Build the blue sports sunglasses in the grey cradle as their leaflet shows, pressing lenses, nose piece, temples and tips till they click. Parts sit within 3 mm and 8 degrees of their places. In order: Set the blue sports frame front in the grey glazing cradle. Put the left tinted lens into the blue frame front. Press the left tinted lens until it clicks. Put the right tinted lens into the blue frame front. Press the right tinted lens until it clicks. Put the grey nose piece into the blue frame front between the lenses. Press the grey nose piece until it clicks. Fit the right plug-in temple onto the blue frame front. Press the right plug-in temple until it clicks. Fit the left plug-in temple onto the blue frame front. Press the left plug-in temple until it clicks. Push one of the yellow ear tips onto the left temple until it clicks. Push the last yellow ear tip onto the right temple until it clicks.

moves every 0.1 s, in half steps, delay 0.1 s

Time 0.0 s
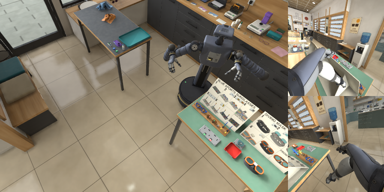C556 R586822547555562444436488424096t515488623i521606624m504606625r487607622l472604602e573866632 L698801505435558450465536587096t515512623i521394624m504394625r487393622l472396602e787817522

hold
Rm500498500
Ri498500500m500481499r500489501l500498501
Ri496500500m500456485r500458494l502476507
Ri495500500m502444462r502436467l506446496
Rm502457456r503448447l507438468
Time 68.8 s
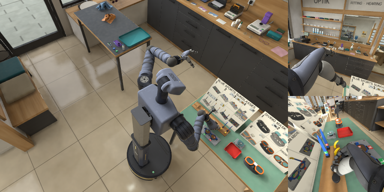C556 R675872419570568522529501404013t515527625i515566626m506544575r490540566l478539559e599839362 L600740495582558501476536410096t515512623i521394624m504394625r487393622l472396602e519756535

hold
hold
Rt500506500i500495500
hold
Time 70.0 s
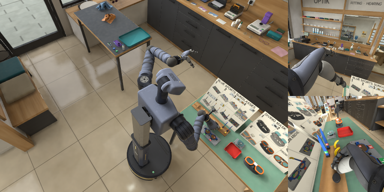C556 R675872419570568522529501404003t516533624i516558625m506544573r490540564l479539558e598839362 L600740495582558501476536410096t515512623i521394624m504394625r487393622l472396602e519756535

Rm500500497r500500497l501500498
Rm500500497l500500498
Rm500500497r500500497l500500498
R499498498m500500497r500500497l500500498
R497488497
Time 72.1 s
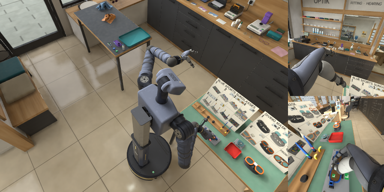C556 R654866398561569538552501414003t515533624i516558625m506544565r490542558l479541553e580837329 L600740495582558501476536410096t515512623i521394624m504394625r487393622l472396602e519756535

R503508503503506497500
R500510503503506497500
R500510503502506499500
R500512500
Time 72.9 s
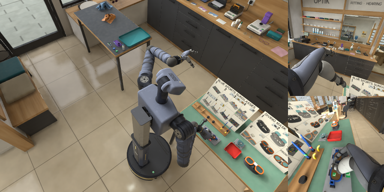C556 R655869399564568536547501412004t516533624i516559626m506544565r490542558l479541553e578839332 L600740495582558501476536410096t515512623i521394624m504394625r487393622l472396602e519755535

Rt500496500i500503500
Rt500495500i500504500
Rt499495500i499505500m500499503r500498503l500498502
Rt499496500i499504500m500499504r500499505l500499504
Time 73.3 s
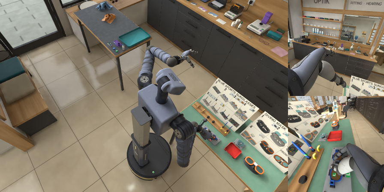C556 R655869399564568536548501412010t516529624i516563625m506544565r490542558l479541553e578839332 L600740495582558501476536410096t515512623i521394624m504394625r487393622l472396602e519756535

Rm500500503
Rt499498500i499502500m500500502r500500504l500500503
Ri499502500m500500502
Rt500499500i499502500m500500502r500500502l500500502
Rm500500502r500500502
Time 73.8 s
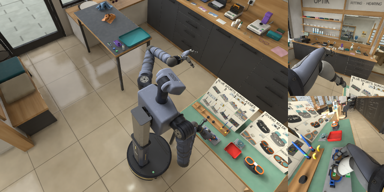C556 R655869399564568536548501412014t515526624i515566625m506543570r490541565l478540558e578839332 L600740495582558501476536410096t515512623i521394624m504394625r487393622l472396602e519756535

Rm500500502
Rt500501500m500500502r500499501
Ri500502500m500500502l501499501
R502498499m500500502
R500488500m500500502
R497480503503498500500i499500500
R494486508506494501500i500499500
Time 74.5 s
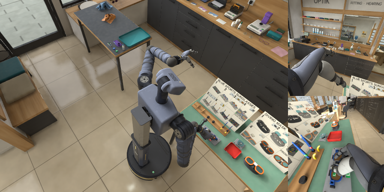C556 R655868399564568536548501412014t515527624i515568625m507543574r490540566l479539560e578839332 L600740495582558501476536410096t515512623i521394624m504394625r487393622l472396602e519756535

R492496512505492503500i500498500
R491500515505492503500e506496492
R491502515505492503500i500499500
R495508509
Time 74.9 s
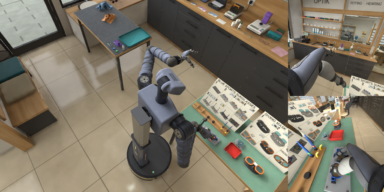C556 R653867401561567542552506415013t515527624i515567625m507543574r490540566l479539560e579838330 L600740495582558501476536410096t515512623i521394624m504394625r487393622l472396602e519755535

R497514503501498502500
R497522500501498502500
R497530500
R496536501
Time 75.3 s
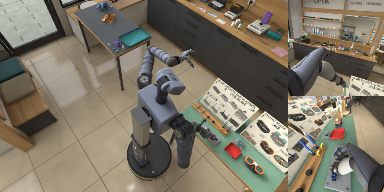C556 R652867402561566544554507416013t515527624i516566625m507543574r490540566l479539560e579838329 L600739495582557501476536410096t515512623i521394624m504394625r487393622l472396602e519755535

R495538504
R495536504i497503501
hold
Ri496503501
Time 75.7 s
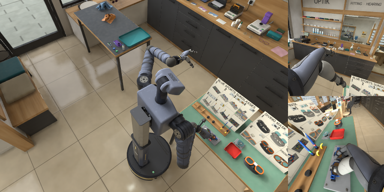C556 R652868402562565544554506416012t515527624i518565624m507543574r490540566l479539560e578838329 L599739495582557501476536410096t515512623i521394624m504394625r487393622l472396602e519756535

Ri495504502
R497530505
R497516505i494505502
R498502504
R503486503i494503500
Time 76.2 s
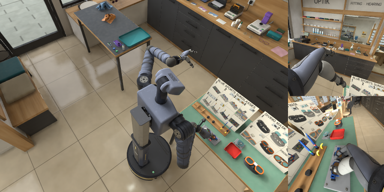C556 R652867402562565544554506416013t515527624i517566626m507543574r490540566l479539560e578838329 L599739495582557501476536410096t515512623i521394624m504394625r487393622l472396602e519756535

R513472500500500503500t500504500i499497499
R534464500502498496500i501490498m500500499
R557468502503496495500t500508498i502486496m500500497r500500497l500500498
R578476503502494493500t500502500i501498499m499500500r500501500l501500500
